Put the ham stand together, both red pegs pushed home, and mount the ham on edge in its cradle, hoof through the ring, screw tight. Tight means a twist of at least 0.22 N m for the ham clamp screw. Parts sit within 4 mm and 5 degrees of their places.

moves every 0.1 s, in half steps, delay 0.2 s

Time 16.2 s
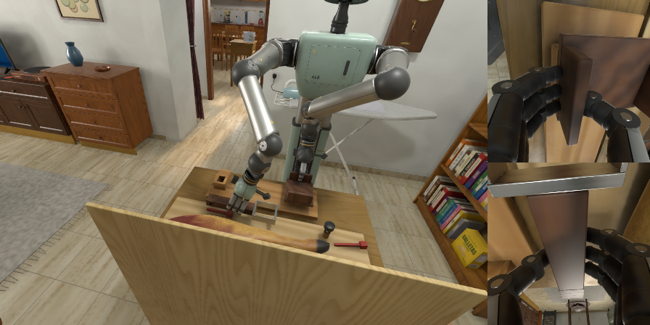C536 R496663400467594509474500403034t500472645i523523646m500524647r477524647e504553451 L571664442492595469478469408009t500512644i523485646m500485646r477485646e618549423

Lt500558502i500428488m500454502r500428488
Lt500545499i500442479m500462497r500442479
L504498502t500529494m500474494
Lt500518494i500485489r500485489
Lt500513495
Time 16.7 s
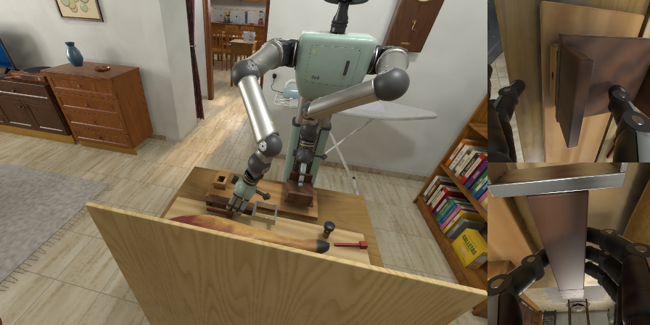C536 R496663400467594509474501403034t500472645i523523646m500524647r477524647e504553451 L571664442492595469478468408107t500562650i523407637m500438650r477407637e617550424

R502492504 L502498502t500505497i500497497m500500499r500497497
R499484510497500492500 L502494502t500498499m500505500
R492470521496500484500 L502488504t500493499m500509500
R485452540492498471500 L502476504t500491499m500510500
R480438555489498457500 L502464504t500490499m500510499
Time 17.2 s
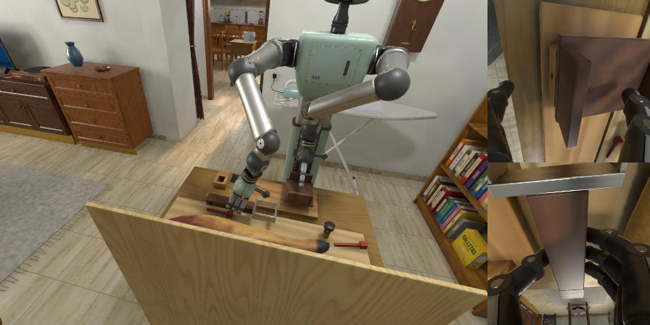C536 R496661402472596508474501403034t500472645i523523646m500524647r477524647e498550454 L571663441492595469478468408120t500570646i523401632m500433647r477398630e618549423

R475434563486498449500e377462621 L502446502t500491500m500510500
R474434566485496445500e391476634 L507432493500500502500t500493500m500511500
R476440565485496445500e413494633 L519432476504498504500t500494500m500511500
R478446565483496446500e433506631 L533440454507496507500t500494500m500512500
R478450565483496444500e448512623 L546452432509496511500t500493500m500511500
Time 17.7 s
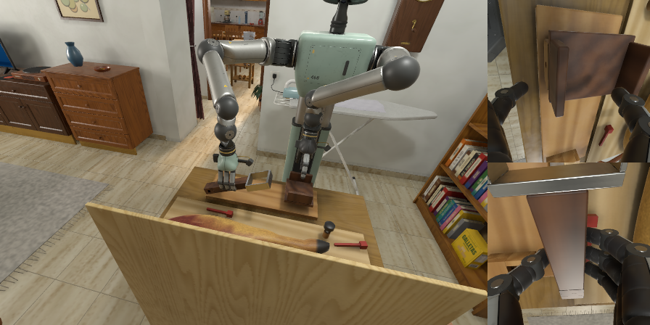C536 R490648417512599497477499403034t500472645i523523646m500524647r477524646e471542480 L572651440491595469479468408094t500559645i523401632m500447647r477398629e621541422

R476456567483496444500e463518609 L555468417511498511500t500492500m500511500
R476462567483496446500 L558480411512498513500t500491500m500512500
R476468569483498446500 L560490408512496513500t500491500m500512500e636500492
R476474567483498444500 L561500406512494513500t500491500m500511500e621508502
R478482567483496446500 L560508408514496512500t500491500m500505500e610512509
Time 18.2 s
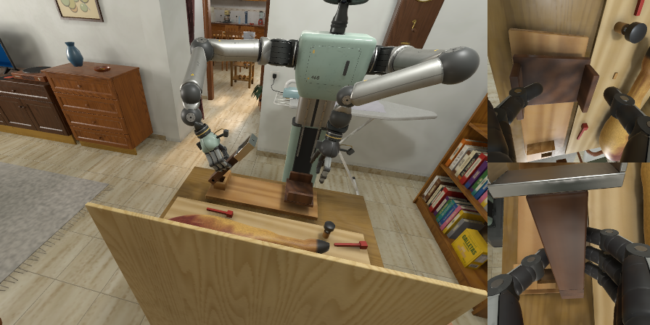C536 R485637434559579483479495402034t500472645i523523646m500523647r477524646e458545512 L585641420483596478485476404068t500549645i523401632m500464647r477398629e653533415

R482496554487498457500 L558516413514496512500t500491500m500504500
R487508540490498467500 L558522409512496513500t500491500
R495510525494498481500 L558530413512496513500t500490500
R501510512497500490500 L556536415514496512500t500499499m500502499
L555542417513496511500t500493498i500498498m500512497r500502502
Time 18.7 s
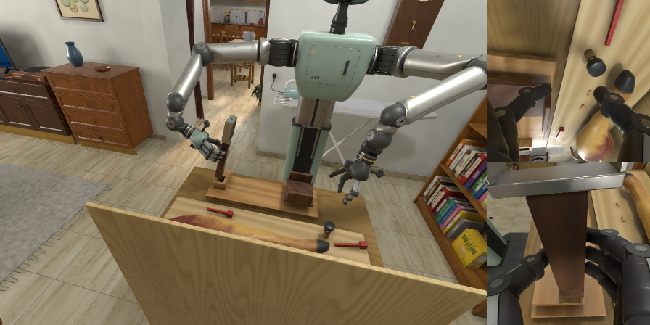C536 R480635448586546477478491403034t500472645i523523646m500523646r477523646e457552521 L601647392472596490491487401046t500536646i523401632m500473647r477398629e684539418

R502498504 L551548423511496511500t500498499i500496497m500499500r500499500
L548552430509496509500t500495500m500497501
L543552437509496507500
L529538456507496505500t500497500
L517526476502498504500t500498500
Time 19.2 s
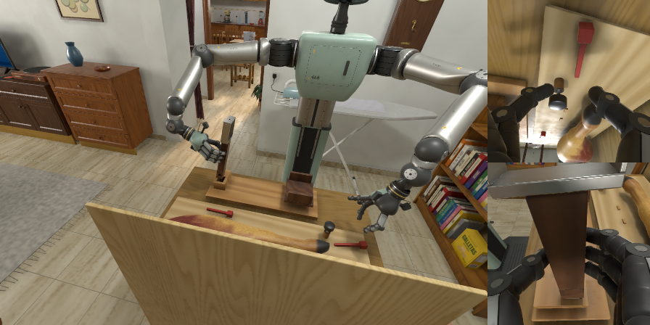C536 R480636448586544476478491403034t500472645i523523646m500523646r477523646e457553521 L613659373465594500495498400039t500531645i523398630m500475646r477398629e686548418

L511512491
hold
hold
hold
hold
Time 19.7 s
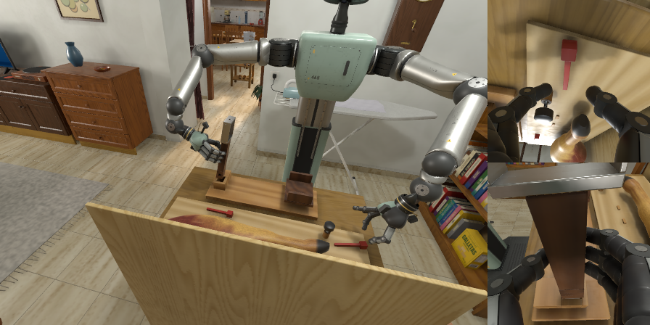C536 R480636448586544476478491403034t500472645i523523646m500523646r477523646e457553521 L616664368463593501496500400038t500529645i523397629m500473647r477399630e683553417

hold
hold
R504496500
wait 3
R502498504 L506508501500500504500
R502502504500498498500 L512520503501500506500
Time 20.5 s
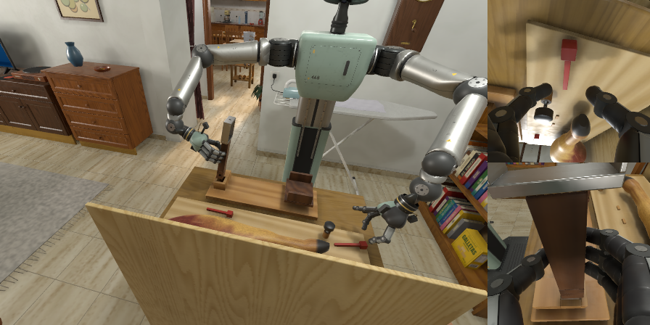C536 R481636448586544476478491403034t500472645i523523646m500523646r477523646e457553521 L616664368463593501496500400038t500529645i523397629m500473647r477399630e683553417

R502504504502498496500 L517536504501500508500e496524498
R504506504502498496500 L514548502501502508500e490534501
R502506504 L508552503e482538500
R502504502 L504548504e480538500
R502502502 L502534502
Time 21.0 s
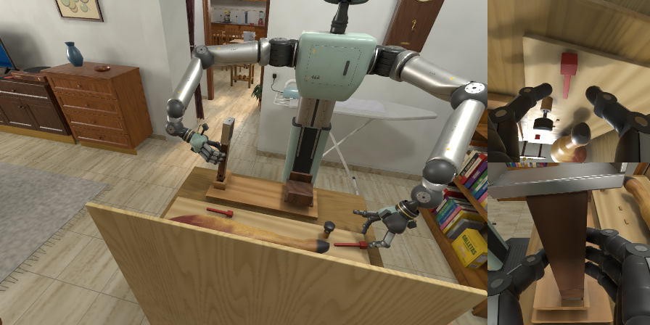C536 R481638448588543477479492403034t500472645i523523646m500523646r477523646e457554519 L618671368458591502496501400038t500529645i523397629m500473647r477399630e683558418

R502504504 L504524504
R502502502500500498500 L502512502
R500500502502500496500
R498500500503500494500
R496500500503500492500 L502498500
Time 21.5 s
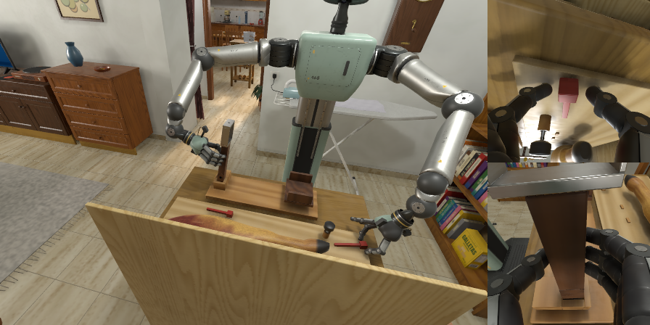C536 R481640448588542478479493403034t500472645i523523646m500523646r477523646e457556517 L618681368458591503495501400038t500529645i523397629m500473647r477399630e680565418

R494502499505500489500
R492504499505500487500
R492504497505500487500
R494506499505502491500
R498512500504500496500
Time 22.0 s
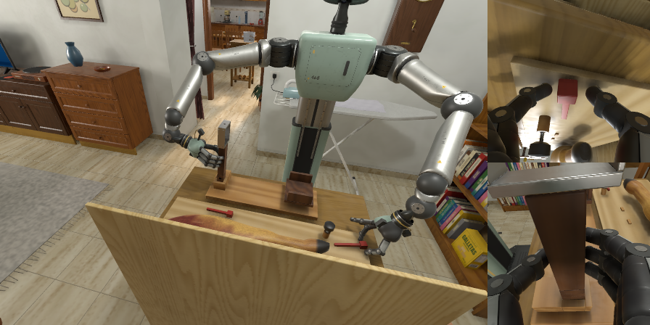C536 R478642447591535479478497402034t500472645i523523646m500523646r477524646e459559511 L618681368458591502495500400038t500529645i523397629m500473647r477399630e680565418

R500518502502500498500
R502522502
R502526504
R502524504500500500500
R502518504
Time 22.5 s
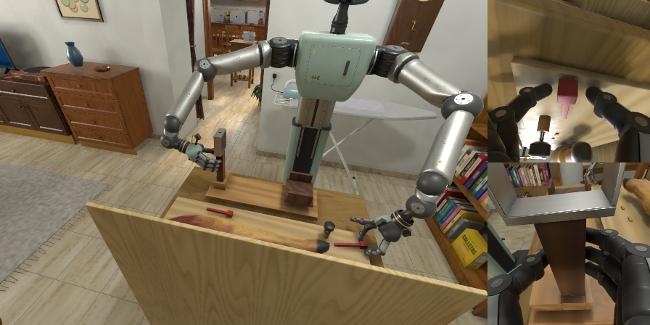C536 R477647447593531479478501402034t500472645i523523646m500523646r477524646e462566506 L618681368458591502495500400038t500529645i523397629m500473647r477399630e680565418

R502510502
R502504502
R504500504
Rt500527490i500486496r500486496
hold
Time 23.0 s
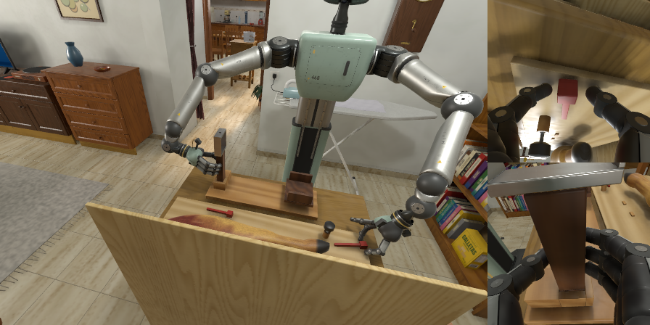C536 R476651447593531479478501403034t500472645i523523646m500523646r477524646e463569504 L618681368458591502495500400038t500529645i523397629m500473647r477399630e680565418

hold
Rt500514496i500493498m500493498r500493498 Lt500497500m500504500
Rt500499500i500499500m500499500r500499500 L502496504t500496500m500505500
Ri500501500m500501500r500501500 Lt500496500m500505500
Rt500499500 L502496502t500496500m500505500
Ri500501500m500501500r500501500 Lt500496500m500505500
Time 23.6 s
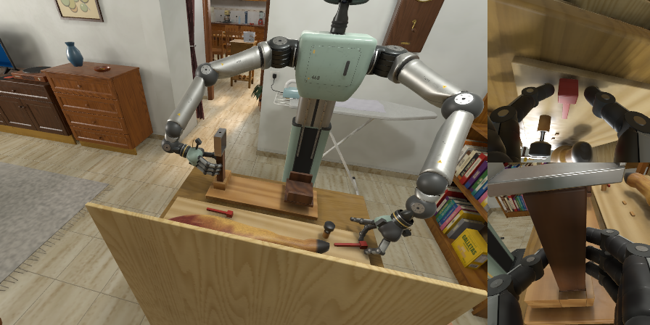C536 R477651447593531479478501403037t500470645i523524646m500524647r477525647e462569504 L618681368458591502495500400032t500527645i523397629m500477647r477399630e680565418

Rt500499500 Lt500496500m500505500
R502498502t500495500i500505500m500505500r500505500 Lt500496500m500505500
Rt500491500i500511500m500511500r500510500 Lt500496500m500505500
R496496502t500493500 Lt500496500m500505500
R489492505t500496500m500506500r500505500 Lt500496499i500501501m500508497r500499499
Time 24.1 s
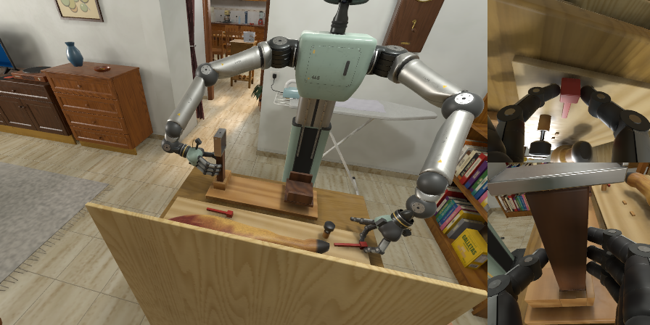C536 R477651447593531479478501403043t500468645i523528646m500528647r477529647e463569504 L618680368458591502495500400021t500521645i523397629m500483647r477399630e680564418

R475486507t500499500i500502500 Lt500486495i500504504m500523489r500502501
R459484515 L502496502t500477489i500506505m500535479r500505504
R453482530 L502488502t500474487i500506505m500537477r500507505
R453482548 L502476502t500474487i500508506m500537477r500505504
R464486571 L502458502i500505504r500503502
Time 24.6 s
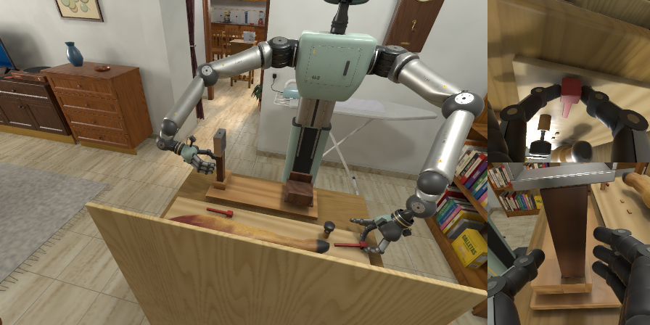C536 R469649449593531479478501403056t500463645i523536646m500536647r477535647e463569503 L618680368458591502495500400016t500519644i523403634m500486646r477405635e680564418

R476492587 L502442502t500475488i500503502r500501501
R483494593 L502422502i500501501r500501501
R488496582 L502410504r500502501
R493498561 L502404502
R496498535 L502414502e515450504
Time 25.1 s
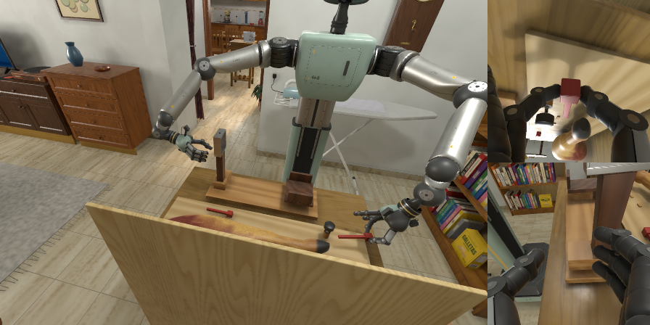C536 R460647470593531479477501403056t500463645i523536646m500536647r477535647e460565512 L618665368458591502496500400015t500519644i523411640m500486646r477410639e685556418

R500498516 L500434502e506460503
L502458502e502476502
L502480502e496492500
Le496500498
hold
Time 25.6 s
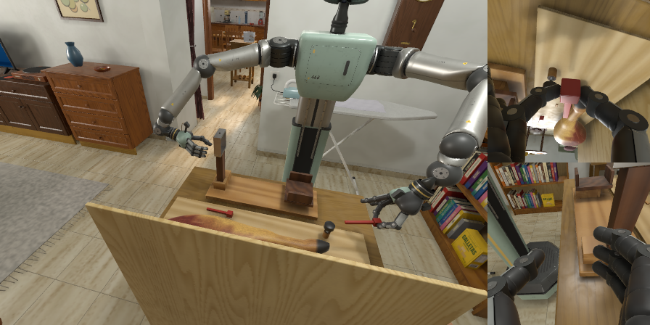C536 R459647477593531479478501403056t500463645i523536646m500536647r477535647e459563516 L618647368458591502496500400015t500519644i523411640m500486646r477417643e691544420

hold
R502496502 B499499500
L502498502 B496493500
B489482499
B482469499
